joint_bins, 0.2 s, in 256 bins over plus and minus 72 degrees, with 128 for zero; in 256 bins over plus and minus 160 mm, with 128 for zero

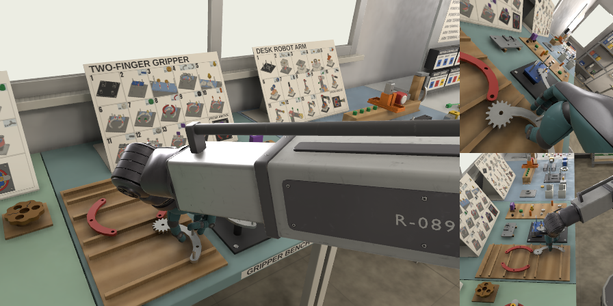R joints -29 74 118 -36 -86 112, 593 180 20, 0 0 -100, 24 -97 0, 27, tips 15 27 122, 24 69 122, 7 68 123, -8 31 78, -18 32 70. Torso joints 637. Base. Camera 83 401 510, 75 -45 -48, -49 -87 5

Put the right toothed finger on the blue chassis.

128 128 128 128 128 128 50 128 132 128 128 124 128 128 124 128 128 128 128 128 128 128 128 128 128 128
